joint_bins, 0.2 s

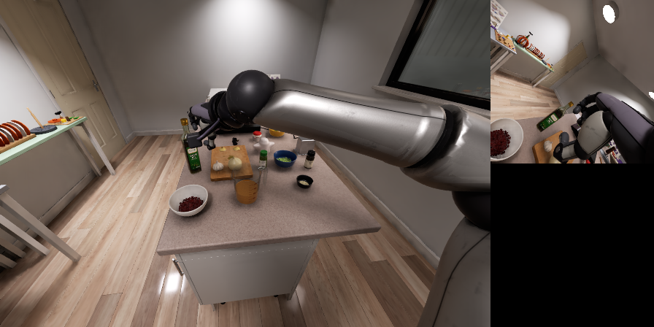R joints 146 32 70 99 -78 -43 41, 501 61 1290, 35 24 -90, 75 51 43, 24, tips 13 14 91, 13 65 91, 5 36 62, -8 33 55. Torso joints 776. Base. Head -6 35. Camera 138 -10 1465, 81 -8 -58, -10 -100 0

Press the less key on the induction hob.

128 128 128 128 128 128 128 76 128 128 128 128 128 128 128 128 128 128 128 128 128 128 175 128 128 128
